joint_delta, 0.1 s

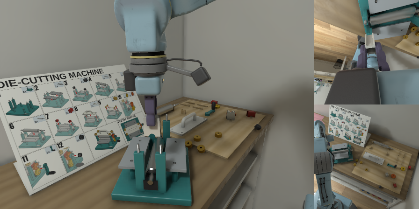R joints 3 20 45 98 -38 81 -13, 451 234 201, 0 0 -100, 58 -82 0, 19. Torso joints 453. Base. Camera 227 464 336, 64 -70 -32, -75 -66 -3

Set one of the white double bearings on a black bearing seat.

R483520492516497461539494 B500500500
